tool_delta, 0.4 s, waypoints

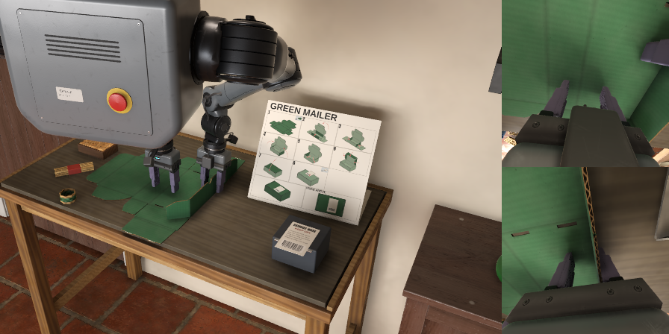R -102 897 1362, -6 99 -8, 89 2 -45, 43. L -243 881 1339, 1 100 1, 89 -1 -45, 60. Base. Camera 927, 1 52 85, 100 -2 0

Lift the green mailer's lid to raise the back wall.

R501500512499500501501 L451424489496508487501 B500500500
